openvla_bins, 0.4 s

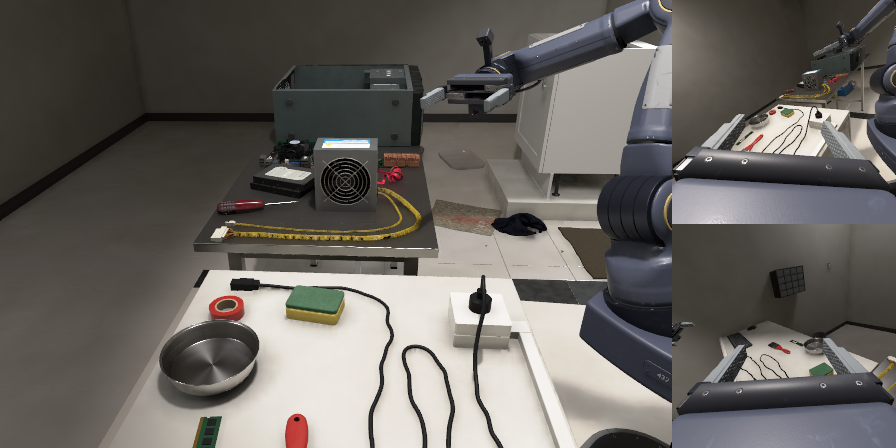R 212 -212 908, -61 43 -67, -78 -17 60, 110. L 380 90 404, -62 -28 73, 74 7 66, 110. Camera 567, -2 -89 -45

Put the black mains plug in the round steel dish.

130 143 124 137 131 125 255 128 128 128 128 128 128 255
